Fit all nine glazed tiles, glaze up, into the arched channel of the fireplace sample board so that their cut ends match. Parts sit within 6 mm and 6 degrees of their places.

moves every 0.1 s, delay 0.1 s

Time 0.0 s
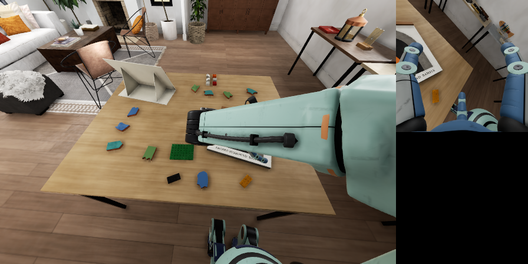C553 R558584313589541520527488404142t500418647i571541647m429541647e548507246 E511553

hold
R500502500
R500507500e500507500
R500514500e501515500
R500520500e501520501
R500525500e500521504
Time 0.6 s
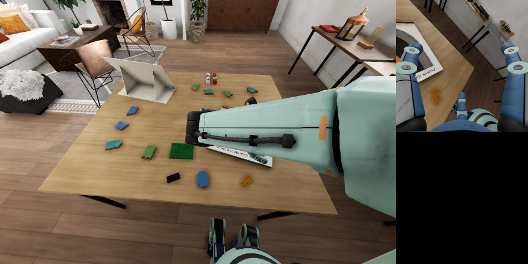C553 R558585312589541520527488404142t500418647i571541647m429541647e548507247 E511553

R500526501e500521504
R500524501e501521503
R500522500e502521502
R500520500e503521502
R500521500e503521502
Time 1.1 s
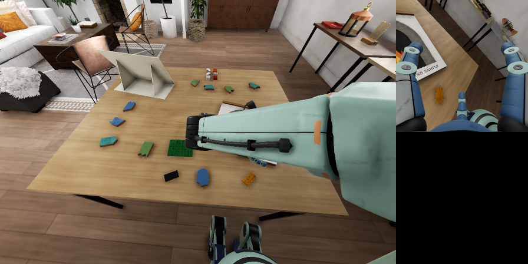C553 R557586311589541520527488404142t500418647i571541647m429541647e547508247 E511553

R500521500e503522502
R500519500e504521502
R500520500e504521502
R500520500e504521502
R500518500e506522501
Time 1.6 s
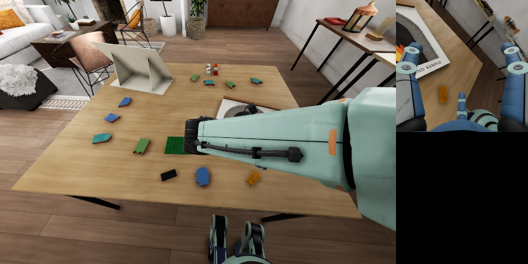C553 R557586307589541520527488404142t500418647i571541647m429541647e549507244 E511553

R500512500e508521498
R500505499
hold
hold
hold
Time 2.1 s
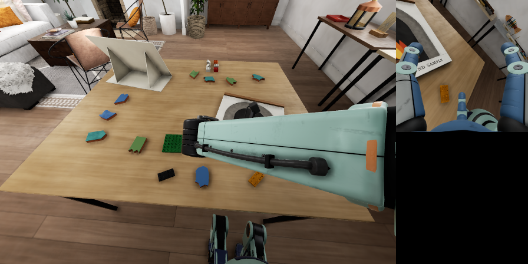C553 R556583305589541520527488404142t500418647i571541647m429541647e551507242 E511553

hold
R499500500503498507500t500503500i497498500m503498500
R498500501507495514500t500512500i490494500m510494500
R498499500511494521500i490494500m510494500
R498500501513494526500t500510499i491495499m509495499
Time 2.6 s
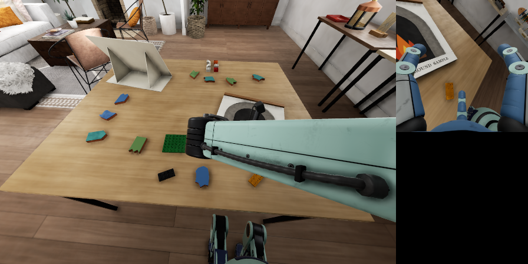C553 R555583306579555529533503406127t500428647i562536647m438536647e558505233 E511553

R498499502514496528500t500506500i491495500m509495500
R498500502515499529500t500505500i490495500m510495500
R497500503514503529500t500505500i490494500m510494500
R497500504513506530500t500507500i490494500m510494500
R497500505512510529500t500508500i490494500m510494500
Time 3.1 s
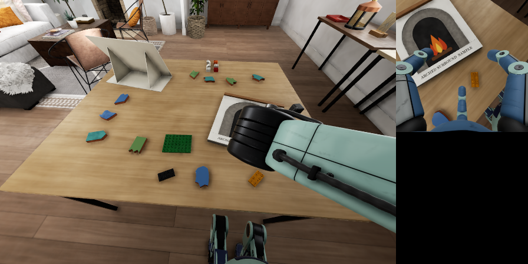C553 R553584308539579547514546412096t500440647i546527647m454527647e570505210 E511553

R497500506512513528500t500508500i496498500m504498500
R498501506510515527500t500508500i496498500m504498500
R498501506508517527500t500509500i497498500m503498500
R497501506507519526500t500499500i499499500m501499500
R497501507506520525500t500506499i488493498m512493498
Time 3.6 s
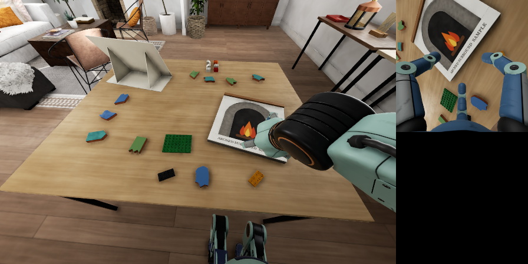C553 R550584312514584553460554426081t500448647i541523647m459523647e565506199 E511553

R497501507505521524500t500504500i499499500m501499500
R497501507504522524500t500510499i491495498m510495498
R496501507503523524500t500502500i504503500m496503500
R495501508502523524500
R493502511501523523500m494503501
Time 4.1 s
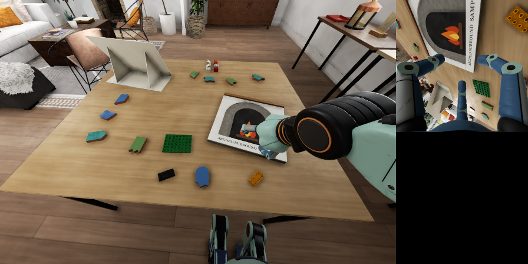C553 R548584315500584555418532452071t500455646i537522646m463522646e559505199 E511553

R491502515501523523500i503501501
R488502517501522522500
R484503517501522521500
R480504513500522521500
R479504507500521521500
